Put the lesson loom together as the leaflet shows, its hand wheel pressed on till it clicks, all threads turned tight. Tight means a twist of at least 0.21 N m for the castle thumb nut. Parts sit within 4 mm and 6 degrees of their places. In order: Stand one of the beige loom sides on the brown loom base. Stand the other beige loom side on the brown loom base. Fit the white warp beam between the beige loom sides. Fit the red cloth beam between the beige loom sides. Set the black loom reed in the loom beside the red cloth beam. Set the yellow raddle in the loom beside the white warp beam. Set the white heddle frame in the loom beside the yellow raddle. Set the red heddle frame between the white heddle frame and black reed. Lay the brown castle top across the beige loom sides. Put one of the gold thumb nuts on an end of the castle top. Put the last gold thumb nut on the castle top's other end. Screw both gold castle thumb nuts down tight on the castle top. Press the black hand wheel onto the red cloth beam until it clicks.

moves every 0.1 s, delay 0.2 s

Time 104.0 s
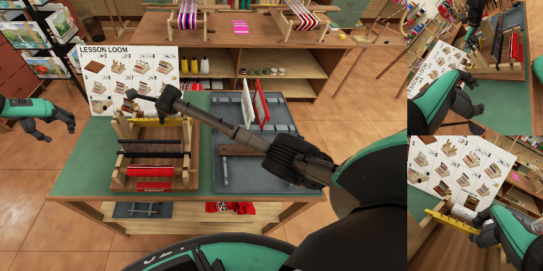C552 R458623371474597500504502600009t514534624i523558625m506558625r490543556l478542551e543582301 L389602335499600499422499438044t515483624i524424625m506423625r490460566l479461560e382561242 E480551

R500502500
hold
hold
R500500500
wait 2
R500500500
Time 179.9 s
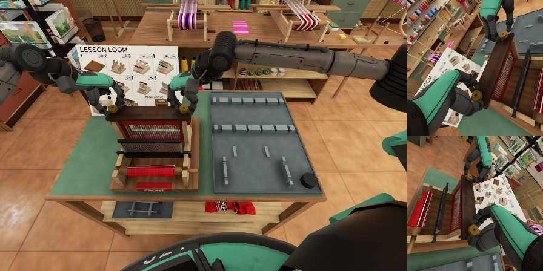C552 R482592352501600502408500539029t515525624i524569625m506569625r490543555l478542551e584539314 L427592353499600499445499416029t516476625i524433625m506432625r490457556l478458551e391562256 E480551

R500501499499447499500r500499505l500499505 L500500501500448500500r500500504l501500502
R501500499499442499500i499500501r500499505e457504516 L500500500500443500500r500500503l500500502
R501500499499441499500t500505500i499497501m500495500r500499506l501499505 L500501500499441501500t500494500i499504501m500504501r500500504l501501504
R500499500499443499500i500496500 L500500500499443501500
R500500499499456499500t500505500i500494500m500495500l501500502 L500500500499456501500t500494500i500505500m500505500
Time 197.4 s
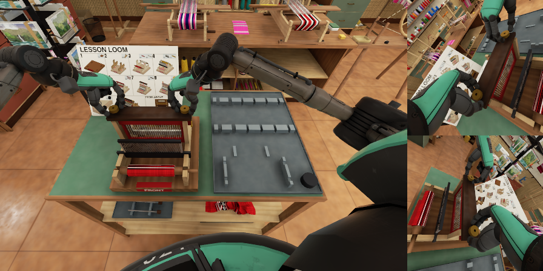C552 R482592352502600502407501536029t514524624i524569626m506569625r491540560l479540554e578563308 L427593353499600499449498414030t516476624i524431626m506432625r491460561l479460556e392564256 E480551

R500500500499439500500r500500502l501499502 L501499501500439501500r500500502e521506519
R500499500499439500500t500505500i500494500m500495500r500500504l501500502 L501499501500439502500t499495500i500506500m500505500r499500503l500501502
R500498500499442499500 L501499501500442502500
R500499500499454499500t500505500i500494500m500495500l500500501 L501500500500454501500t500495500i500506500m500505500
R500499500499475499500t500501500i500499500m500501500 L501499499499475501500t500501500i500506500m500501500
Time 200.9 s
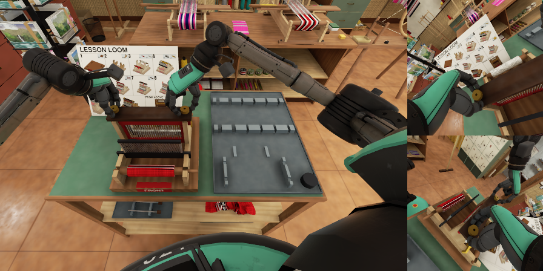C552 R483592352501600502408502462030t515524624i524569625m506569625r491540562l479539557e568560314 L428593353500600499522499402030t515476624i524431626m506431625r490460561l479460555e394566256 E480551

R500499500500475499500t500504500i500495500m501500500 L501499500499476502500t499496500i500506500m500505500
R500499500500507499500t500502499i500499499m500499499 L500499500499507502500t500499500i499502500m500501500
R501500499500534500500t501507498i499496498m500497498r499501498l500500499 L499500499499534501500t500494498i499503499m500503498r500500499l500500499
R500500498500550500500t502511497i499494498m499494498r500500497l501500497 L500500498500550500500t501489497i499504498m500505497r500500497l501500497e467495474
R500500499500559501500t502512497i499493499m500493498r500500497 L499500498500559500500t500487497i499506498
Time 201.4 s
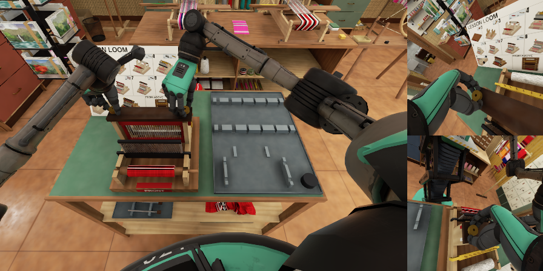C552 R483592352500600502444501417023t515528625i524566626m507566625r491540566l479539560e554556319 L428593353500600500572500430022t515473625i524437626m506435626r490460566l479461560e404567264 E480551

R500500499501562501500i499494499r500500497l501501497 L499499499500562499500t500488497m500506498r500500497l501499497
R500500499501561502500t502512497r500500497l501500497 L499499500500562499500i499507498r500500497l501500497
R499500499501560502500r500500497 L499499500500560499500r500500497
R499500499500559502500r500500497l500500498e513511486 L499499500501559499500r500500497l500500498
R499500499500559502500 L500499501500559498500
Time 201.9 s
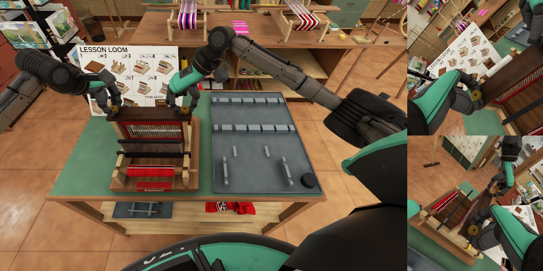C552 R483592352501600502400501501021t514529624i524564625m507565625r490540562l479540556e575561310 L428593353499600498482498402020t516471624i524436625m507435625r490460562l479460556e391563254 E480551

R498500500501558501500t503512497r500501497l500500498 L500499501500558498500i499506498r500499497l500500498
R498500500501555501500t503510498i499495499m499495499l500500498 L501499501500556499500t500490497i499505498r500500498l500500498
R498499500501544501500t501504499i500498499m500498499r499500500l500500499 L502499500501545499500t500496499i500502499m500502499r500500499l500500499
R499499501501530500500t499500500i500501500m500501500r500499502l500500501 L502499500500531499500t499500500i500499500m500499500r500500502l500500501
R500500500500504499500t500499500 L501499500500504499500t499500500i500498500m500498500r500500502
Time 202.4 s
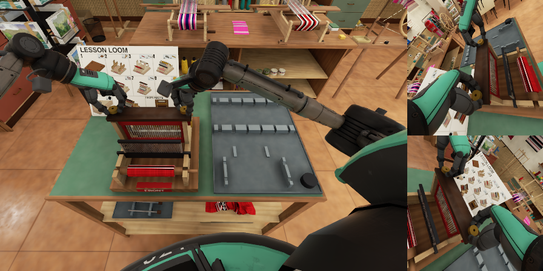C552 R482592352500600501448499586021t514529624i524564625m506565625r491540558l479540552e574568307 L427593353499600499407498463021t516472624i524437625m507436625r491460558l479461553e398556266 E480551

R500500499500477498500t501499500i500503500m500502500 L501499501500477500500t499501500i500498500m500497500
R501500499500455498500t501499500i500503500m500503500 L499500500500456501500t499501499i500497500m500497500
R501500500500444499500t500498500i500503500 L499499499500445500500t500503500i500497500m500497500
R502500500499440500500 L500499499500441499500t500502500
R502499501499440500500t500499500i500502500m500501500r500500502l500500502 L501500500500440499500i500498500r500500502l500500502e491518475
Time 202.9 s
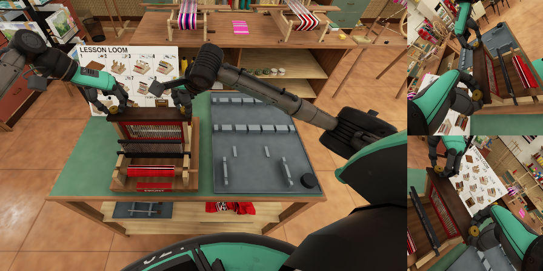C552 R482593352501600501442499582026t514526624i524566625m506568625r491539560l479540553e575568307 L427593353498600499410498457026t516474624i524434625m507433625r491460560l479461554e397557265 E480551

R501498502500440500500t501499500 L501500500500440500500i500498500r499500503l500500503
R500499501500438500500 L501500500500439500500r499500504l500500503
R500500501499437500500r500500502l500500502 L500499501500438501500r499499503l500500503
R500499501499437500500t500501500i500499500m500499500r499501505l500499504 L501500501500437501500t499499500m500501500r500500504l500500503
R500499500499439499500t500505500i500496500m500495500 L501500501500439501500t499495500i500504500m500505500
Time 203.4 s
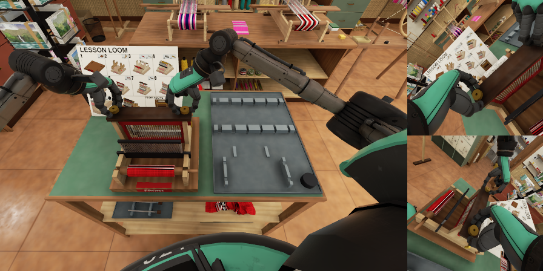C552 R483593352501600502401501490030t515524624i524569625m506569625r491539561l479540555e573562311 L427593353500600499493499400030t516476624i524431625m507431625r490460562l479461556e392565254 E480551

R499499500499443499500 L501500500499444501500
Rt500505500i500495500m500495500 L501500499499467501500t500496500i500504500m500505500
R500499499500497499500t500501500i499500500m500500499 L501499499499497502500t501501500i500504500m500505500
R501499498500527500500t500504499i499498499m500498499r500500499 L500500499499527501500t501501500i500504500m499500500
R501499499500546501500t501509497i499496498m500496498r500500497l501501498 L500500499499547500500i500504500
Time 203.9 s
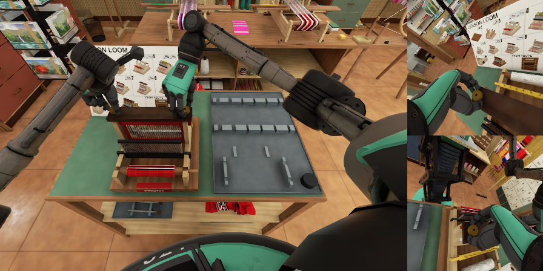C552 R482593352499600502449501414022t515528624i524566626m506565626r490540566l478539559e552556319 L428593353501600500576500435023t514473624i524434625m507435625r490460566l478461559e406568265 E480551

R500499499500557501500t502513496i499494498m500494498l501501497 L500500499500558500500m500499500
R500499498500561501500t503512497r500500497 L499499499500561500500t500494499i499502499m500504499r500500499e470490477
R499499498500562501500r500500497l501501498 L499499499500561499500t500489497i498504498m500507498r500500497l501500498
R499499498500560502500r500500497l501501498 L499499499500560499500t501486496i498506498m500508497
R499499498501559502500r500500497l500500498 L500499499500560499500t500488497i499507498r500500497l501500497
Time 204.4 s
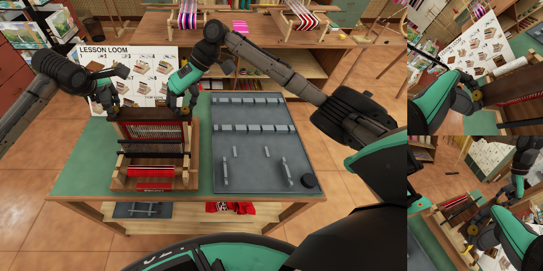C552 R483593352501600502404502473020t513529624i523565625m507564625r490540563l479540557e570562312 L428593353499600499509499400023t515474624i524436626m506436625r490460566l478461559e394567255 E480551

R499499498501559502500r500500497l500500498 L500499499500560498500r500500497
R498499498501558501500 L501499499500559498500r500500497l500500498
R498499499501556501500m499494498r500501497l500501498 L501499499500557498500r500500497l500500498
R498499499501548501500t502505499i500497500m500497499r500500499l500500499e474512505 L502499499500548499500t500494499i499503499m500503499r500500499l500500499
R498499500501536501500t500501500i500501500m501500500r500500501l500500501 L502498499500535499500t501500500i500499500m500500501r500500502l500500501
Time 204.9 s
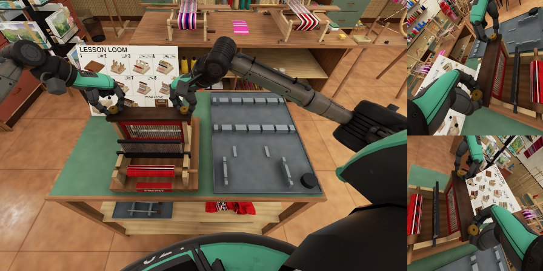C552 R482593352500600501429500570020t513530624i523565625m507564625r490540559l479540554e578565306 L427593353498600499418498442020t515472624i524436625m506437625r490460562l479461556e395560261 E480551

R498499500501513500500t500499500m500501500 L502498499500512500500t501500500i500498500m500499500r500500502
R499499499500485499500t501499500i500502500m500502500 L501499499500484500500t501500500i500497501m500498500
R500499499500461498500t501499500i500503500m500503500 L499500499500461501500t500500499i500497500m500497499
R501500498500446499500i500502500 L498500499500446501500t501501499i500497500m500496500
R501499499500441500500i500499500 L499499500500440500500i500497500
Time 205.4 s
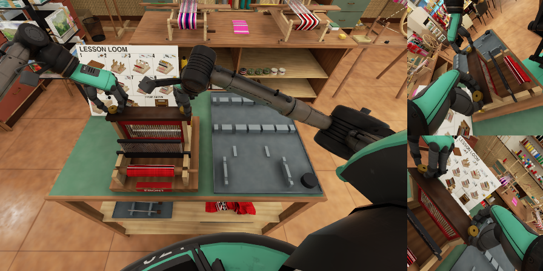C552 R482592352500600501461499592024t512526624i523566625m507565625r490540559l478540554e572568307 L428593353499600499402499478024t515475625i524435625m506436625r490460562l479460556e401555269 E480551

R502499501499440500500i500499500 L500499500501440500500t500501500
R501499502499440500500 L501499500501441500500m500498500r500500501l501500501
R500499501499440500500 L501500500501441500500i500499500r500500502l500500502
R500499501499440500500t501498500m500501500r500500501l500500501 L501500501501440500500
R500499501499439500500i500501500r500500502l500500502 L501500501501439501500r500500502l500500502
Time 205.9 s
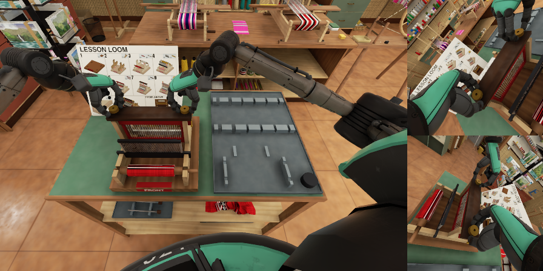C552 R482592352501600502402501518026t513526624i523567625m507568625r490540560l478541554e577561309 L427593352499600498466498406029t516476624i524431625m506432625r490460562l479461556e391563255 E480551

R500499500499439500500t502505500i500497500m499496500r500500506l501499506 L501500501500439501500t499496501i500505500m500505500r500499502l500500502
R500499500499442499500t501505500 L501500500499442501500e535501531
R500499500500452499500t501505500r500500504l501499503 L501499500499453501500t500496500i500505500m500505500
R500499500500473499500t500501500i500501500m500501500 L500499499499473502500t500494500i500506500m500505500
Rt500506498i500498499m500499499r500500499l500500499 L500500499t501495499i500502499m500502499
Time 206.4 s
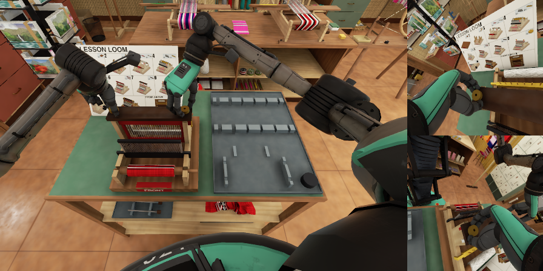C552 R483592352500600502436501423023t515528624i523566625m506566625r490540565l479539559e556557318 L428593353501600500565499424024t515474625i524434626m506434625r490460566l478461559e402567262 E480551

Rt500510497i499495499m500496499r500500497l500500497 Lt501490498i499503499m500504498r500500498l501500498
Rt500510497m500495498 Lt502489497i499503498m500505497r500500497
R500499499500499500500r500500497l501500497 Li499504499l501500497
R500499499500500500500i500495499r500500497l501501498 Lt501491498r500500497
R500499499500507500500t500510498l501501498 L500499499500508500500t501492498r500500497l500500498
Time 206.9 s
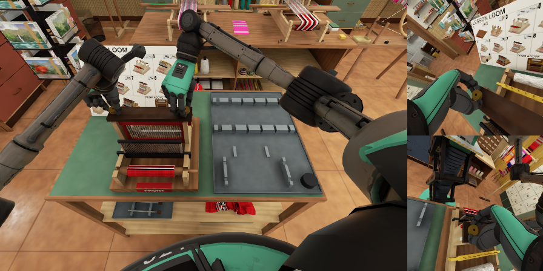C552 R483593352500600502455502410020t515530624i523566625m506565625r490540563l479539557e550554320 L428593353500600499581500441021t515472625i524436625m506435625r490460564l479460558e407567267 E480551

R500499499500518500500m500495499r500500497l500500498 L500499499500518500500l500500498
R500500499500534501500 L499499499500533500500r500500497l500500498
R500500499500548501500t502511497r500501497l500500498 L500499500500548499500
R500500499500557501500l500501498e552512483 L500499500501558499500t500490497i499505498r500499497l500499498e466493472
R500500499501561501500r500501498l500501498 L499499499501561499500t500488497i499506498l500499498
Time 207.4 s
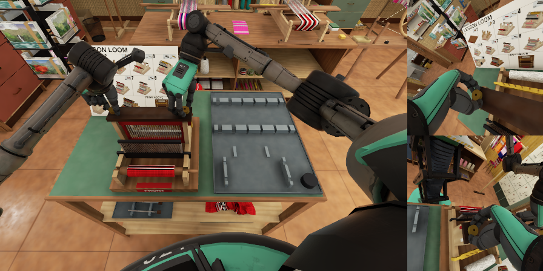C552 R482593352500600502435502424020t514530624i524565625m506565625r490540560l479540554e556557318 L428593353499600499564499423021t516472625i524436625m507435625r490460560l479460555e403567263 E480551

R500500499501561502500i499495499 L499499499501561499500t500487496m499506498l500499498
R499500499500560502500r499501499l500501499 L499499500500560499500r499499498l500499498
R499500499500559502500e515514484 L499499500500560499500
R499500499501559501500 L500499501501560498500i499507498r499499499l500499499
R498500500501558501500t503511497m500494498r500501499 L501499501501558498500
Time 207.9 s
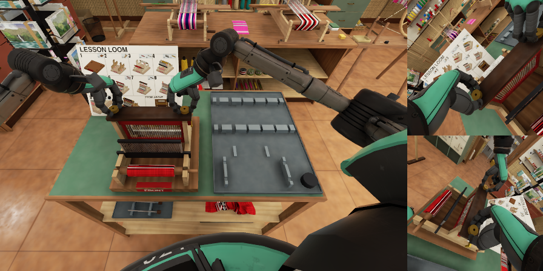C552 R482592352501600501402501518020t514530624i524565625m506565625r490541557l478541552e578561309 L427593352498600498466498406021t516471624i524435625m506435625r490459557l478459552e390562255 E480551

R498500501501556501500 L501499501500556499500t499489497r500499500
R499499501501547501500t501505499i499498499m500497499 L502499500500547499500t500494499i500503499m500503499
R499499501501534500500t499500500i500501500m500501500r500499500 L503499500500534499500t500499500i500499500m500499500r500501500
R499499501501509499500t500499500 L502499500500509499500t500500499i500498500m500498500r500501500
R500500500500482499500i500502500m500502500 L501499500499482500500t500500499i500497500m500497500
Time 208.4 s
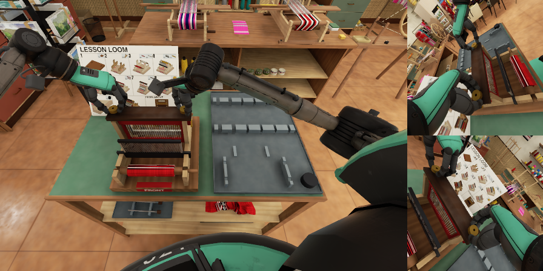C552 R482592352499600501459499591020t514529624i524565625m506565625r490543556l478542551e572569307 L427593353499600500403499475021t515472624i523436625m506436625r490458556l478458551e400555269 E480551

R501500499500459498500t502500499i500503500m500503500 L499500499499459501500t499500499i500497500m500497500
R501500499500446498500t501499499i500504500m500504500 L499499500500446501500t500502500i500497500m500497500
R501500500500440499500 L499499499501441500500l500501501
R502500501499440500500i500501500m500501500 L501500500501440499500m500498500r500500503l500502503e488518472
R502499502499440500500t500499500r500499502l501498502 L501501500500440499500t500501500i500499500r500501503l500501503
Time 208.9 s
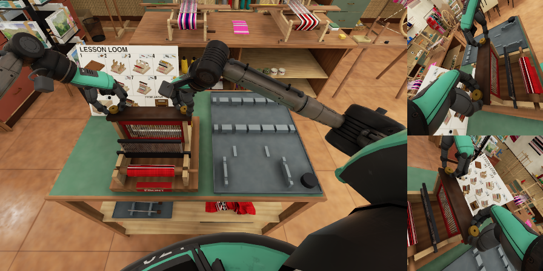C552 R482592352501600501430500571027t514526624i524568625m506569625r490541556l478542551e577566307 L427593353498600499418498442027t516474624i524432625m506432625r490458556l478458551e394559262 E480551

R501499502499439500500t501499501r500499506l501497503 L501500501500439500500m501499500r500501507l501502504
R500499501499437500500r500499505l500498505 L500499501500438501500t499500500l501501505
R499499501499437500500 L501500500500438501500
R499499500499439500500t501505500i500496500m500495500r500500505l500500505 L500500500500439501500t499496500i500504500m500505500r500500503l500500504
R500499500499442500500 L501500500499442501500
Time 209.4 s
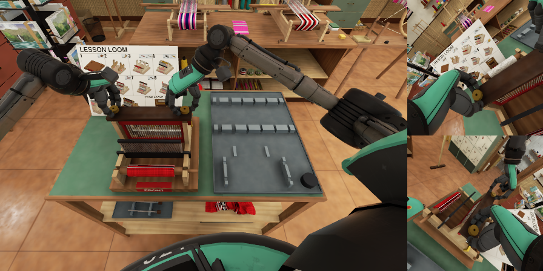C552 R483592352501600502404502472029t514525624i524569625m506570625r490540561l479539554e570561313 L427593353500600499511499401030t516476624i524431625m506430625r490460563l478461556e393566255 E480551

R500499500499461499500t500505500i500496500m500495500 L501500500499461501500r500500502
R500499500500491499500t500499500i500496500m500499500 L501500499499492502500t500501500i500504500m500505500
R500499499500521500500t499501500i500499500m500499500 L500500499499522501500m500501500
R501500498500543500500t500506498i499497499m500496498r500500499l501500499 L500500499499543500500i500504500m500499500
R501500499500556501500t501512497i499496499m500494498r500500497l501500497 L500500499500555500500t501497500i499500500m500501499
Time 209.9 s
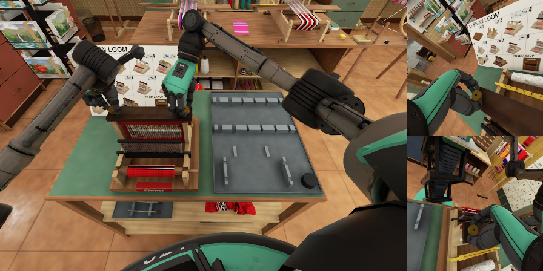C552 R482592352500600502448501415023t516528625i524566626m506566626r490540566l478539559e552556319 L428593353500600500575500434024t514473624i524435625m506435625r490460566l478461560e406568264 E480551

R500500499501561501500t502514496i499495498m500494497e550510480 L499500499500561500500t501492498i499502499m500505498r500500498l501500498
R499499499501561501500m500494498r500500497l501500497 L499500499500562499500t501487497i499505498m500507498r500500497
R499499499500560502500i499494499r500500497l501501497 L499499500500561499500i500507498l501499497
R499499499500559502500 L500499500501560499500m500506498r500500497
R499499499501559502500t503512497r500500497l500500498 L500499500501560499500r500500497l501500497
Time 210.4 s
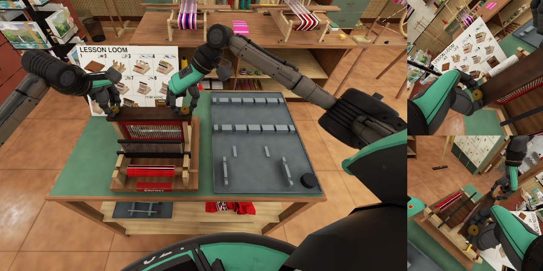C552 R482593352502600502400502491020t515529624i524565625m506565625r490540563l479539556e573562311 L427594353499600498492498400021t516472624i523435625m506436625r490460564l479461559e393566254 E480551

R498499500501558501500m499493498r500501497l500500498 L500499499500559498500l500500498
R498499500501556501500 L501499499500557498500r500500497l500500498
R498499500501550501500t502507499i499497499m500496499r500500499 L502499499500550499500t500494499i499503499m500504499r500500499
R499499500501538500500t500502500i500499500m501500500r500499501l500500501 L502499499500537499500t500499500i500501500m500501500r500500501l500500501
Rt499500500i500501500m501502500 Lt501500500i500498500m500499500
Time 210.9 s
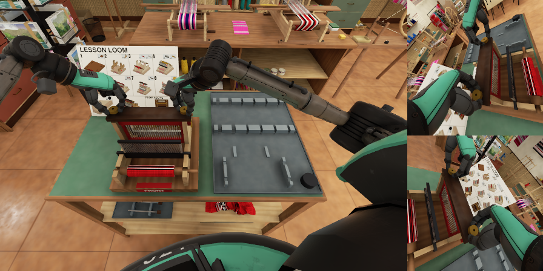C552 R482593352500600501440499580019t515529624i524564626m506564625r490541558l479540553e576566307 L427594353499600499410499456020t515472624i524436625m506437625r490460560l479460555e397558264 E480551

R500499500501490499500t500500499i500502500m500502500 L501499499500490500500t501501500i500497500m500498500
R500500499500465499500t501499500i500503500m500503500r500500501 L500499500500465501500i500497500m500497500
R501500499500449499500t501499500i500504500m500503500 L498500499500448501500t500501499i500497500m500497500
R502499500500442499500t500498500m500503500 L499499499500441501500
R502499501500440499500i500503500r500500501l501500501 L500500500500440500500
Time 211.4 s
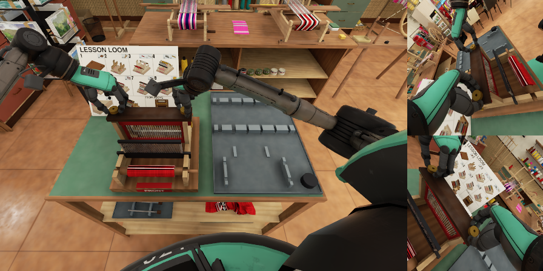C552 R482593352500600501450499586024t514526624i524566625m506567626r491540560l479540554e574567307 L428593353499600499406499466025t516474624i524434625m506435625r490460561l478460556e399557267 E480551

R501499501500440500500r500500502l500500502 L500500501501441500500t500499500
R500499501499440500500i500501500r500501503l500500504 L500500500501441500500i500499500m500499500
R500499502499440500500t501500500r499501503 L500499500501440500500m500498500r500500501l501500501
R500500501499439500500r499500503l500499502 L501500500500439501500
R500500500499438500500t501503500i500496500m500496500r500500503l500500502 L501500501500439501500t499499501i500502500m500503500r500500504l500501504
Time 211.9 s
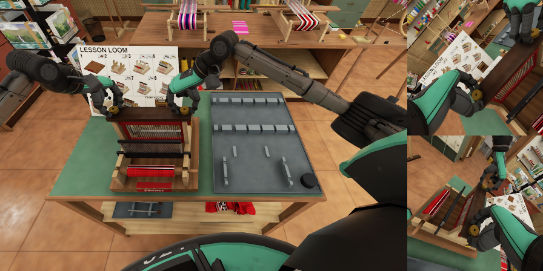C552 R482593352501600502400501501030t514525624i524570626m506569626r491540562l479539556e576561310 L427593353499600499482498402027t516475623i524432625m506433625r490460561l478460556e391565254 E480551

R500499500499440499500t500505500i500494500m500494500 L501499501500441501500t499498501i500504500m500505500r500500504e533502531
R500498500499451499500m500494500 L501499500500451501500t500497500
R500499500500479499500t500504500i500494500m500499500 L501499500499479502500t500498500i500504500m500505500
R500499499500509500500t500503499i500498499m500498499 L500499499499510502500t501500500i500504500m500501500
R501499498500536500500t500508498i499495498m500496498r500500498l501500499 L499500499499536501500i500504500
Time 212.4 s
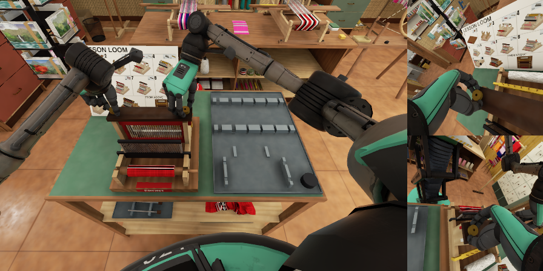C552 R483593352500600502446501416023t515527625i524566626m506565626r490540566l478539559e553556319 L428593353501600500574499432024t514474625i524435625m506435625r490460566l478461560e405568264 E480551

R501500498500552500500t502512496i498494497m500493497r500500497l501500497 L499500499500552500500t500497499i499500500m500502499
R500500499500559501500t503513496i499494498e551511482 L500499499500560500500t500492498i499502499m500504499r500500499l500500499e468492473
R499499499500561502500t503513497i499494499r500500497l501500497 L499499499500562499500t500488497i499505498m500506498r500500497l501500497
R499499498500561502500t503513497r500500497l500500498 L499499499500561499500t500487497i499507498m500507498
R499499498501560502500l500500498e526508483 L500499500501560499500r500500497l501499497
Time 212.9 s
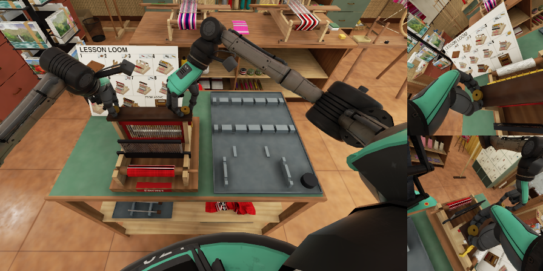C552 R483593352501600502408502461021t514528624i524564625m507564625r490540563l479539557e567560314 L428593353499600499523499403022t516473624i524435626m506437625r490460566l478461560e395566256 E480551

R499499498501559501500r500500497l500500498e511515485 L500499500501560499500i499507498r500500497l501499497
R498499499501559501500 L500499499500560498500m499507497r500500497
R498499499501558501500i499493498r500501497l500501498 L501499499500558498500r500500497l500500498
R498499500501554501500t503510497i499494498m499495498 L502499499500554498500t500491498i499505499m500506498l500500498
R499499500501543501500t501504499i500498499m500498499r499500500l501500500 L502499499500543499500t500496499i500502499m501502499r500500501l501500500
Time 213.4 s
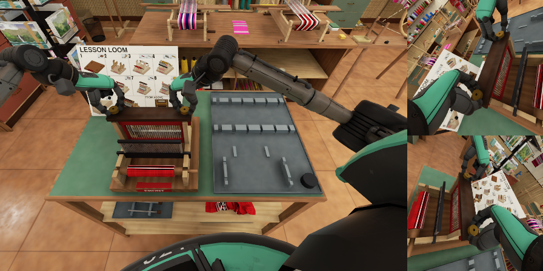C552 R482593352501600501421500561020t514529624i524565626m507565625r491540559l479540554e578565306 L427594353498600499426498433020t515471624i524436625m506437626r490460561l479460555e393560259 E480551

R499499500501528501500t500501500i500501500m500501500r500499502l500499501 L502499499500528500500t501500500i500499500m501499500l500500501
R499499499501501500500t501500500i500502500m501502500 L501499499500501500500t501500500i500498500m500498500
R499499499500475499500t501499500i500503500m500503500 L500499499500474501500t501501499i500497500m500497500l500500501
R500499499500454498500i500504500m500503500 L498500499500453501500t500501499i500496500m500497500
R501499499500444499500t500498499i500504500m500503500 L499499500500443500500t500502500i500496500m500497500
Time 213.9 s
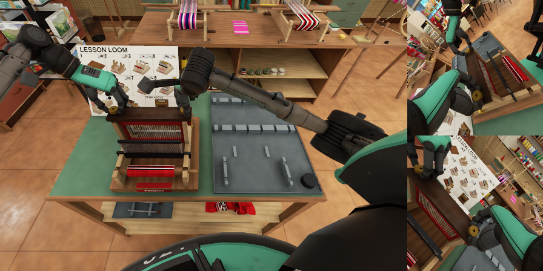C552 R482593352499600501467498594024t513526624i524565625m507565625r491540559l479539553e570570306 L428593353500600499401500485023t515474625i524436625m506436625r491460561l479460555e402553271 E480551

R502500500500440500500i500503500l500500501 L500500500500440500500
R502499501499440500500t500499500r500500502l500500502 L501500500501440500500m500498500e491518475
R501499502499439500500m500501500 L500500500501440500500m500498500r500500502l500500502
R500499501499438500500r500500502l501499502 L500499501501439500500l500501502
R500499501499438500500r500500502l501499502 L500499501500438501500r500500502l500501502
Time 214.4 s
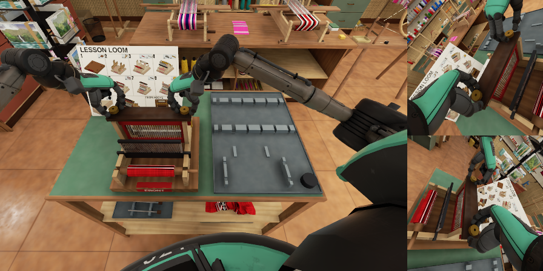C552 R482593352501600502405501530030t514524624i524570625m507569625r491540560l478539554e578563308 L427594353499600498454498411030t515476624i524431625m506432625r491460561l479460555e391563255 E480551

R500499500499438500500t501501500i500499500m500498500r499500505l500500504 L501500501500438501500t500498500m500502500r499500503l500500503
R500500500499440499500t501504500i500496500m500495500 L501500500500440502500t500495500i500504500m500505500
R499499500499444499500 L501499500500444502500t500495500m500505500
R499498500499461499500t500504500i500496500m500495500 L501499500500462502500t500495500i500504500m500505500r500500501
Rt500503500i500495500m499500500 L501499500499483501500t501500500i500504500m500506500
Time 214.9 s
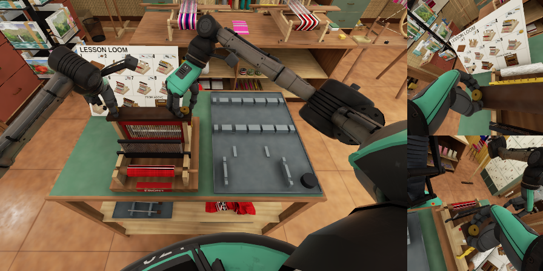C552 R483593352500600502428501430027t515525624i524569625m507568625r490540566l479539559e559559317 L428594353501600499556499417027t515474624i524432625m506433626r490460565l479461559e401569261 E480551

R501499499500496499500t500501500i499499500m500499500 L500499499499496501500i500504500m500501499
Rt500505499i499498499m500497499r500500498l501500499 Lt501498499i500499500m500502499
Rt501509497i499496498m500495498r500500497l501500497 L500500499500501501500t500491498i499501499m500504498r500500499l500500499
R500500499500508500500t501512497i499494499m500494498 L500500499500508500500t501485496i499504498m500507497r500500497l500500497
R500500499500518500500i499495499r500500497l501500497 L500499499500518500500t501480494i498509497m499510496l501500497
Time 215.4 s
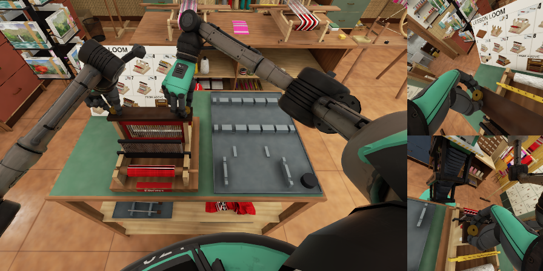C552 R483593352500600501456501410022t515528624i524566625m506565625r490540566l478539559e549555320 L428593353500600500581500441023t515474625i524436625m506435626r490460566l479461560e409569266 E480551

R500499499501534501500t501512497i499494499m500494498r500500497l501501497 L500499500500534500500m499510496r500500497
R500500499501548501500 L499499500500548500500r500500497l501499498
R501500499500558501500t502514496i499493498m499493497r500500497l500500498e551513482 L499499500500557499500i499508498l501499498
R500500499500561501500t503516496i499493498m499492497l500500498 L500499500500561499500r500500497l500500498
R500500499500561502500t503517495i499492498m499491497r500501497l500500498 L499499500500561499500r500499497l500500498
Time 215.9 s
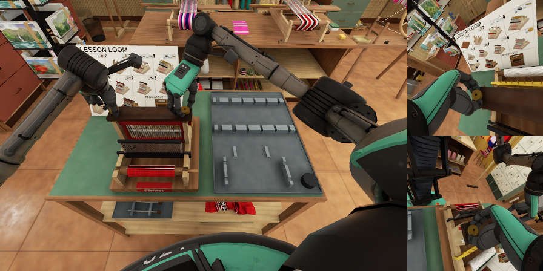C552 R482593352501600502422502437020t514529624i524565625m507564625r490540561l479540555e560560316 L428594353499600499548499412020t515471624i523436625m506436625r490460562l479460556e400569260 E480551

R499500499501560502500l500501498 L499499500501560499500
R499500499501559502500r500501498 L500499500501560499500t500482495r500499497l500499498
R499500499501559502500t503517495r500501498l500501499 L500499500500560499500
R499500500501558501500 L501499500500558498500
R498500500500556501500t503516495m500492497 L501499500500556498500t499483495m500509497r500499499l500500499
